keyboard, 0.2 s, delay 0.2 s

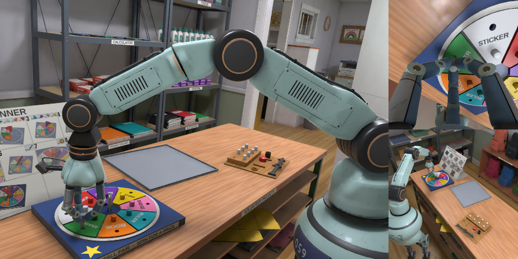R -226 429 678, -1 100 -1, 43 1 90, 8, tips 0 -12 146, 10 5 147, -11 6 146. Base. Camera 502, 3 27 96, 100 -10 0

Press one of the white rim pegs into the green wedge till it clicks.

> d1 f9 x8
